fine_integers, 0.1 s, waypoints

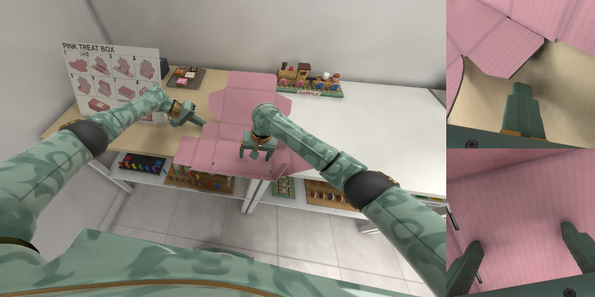R 497 -52 795, 0 0 -100, -3 100 0, 90. L 625 187 803, 17 -73 -66, -7 66 -75, 0. Base. Head 10 55. Camera 148 12 1331, 56 10 -82, 17 -99 0
49739,-5182,79489,489,-31379,12,8952,62452,18657,80313,-1937,27485,-12236,0,0,0,0,1695,9669

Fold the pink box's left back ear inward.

49695,-5279,78592,475,-31338,119,8970,62415,18594,80238,-1932,27508,-12224,8,21,18,-8,1694,9669
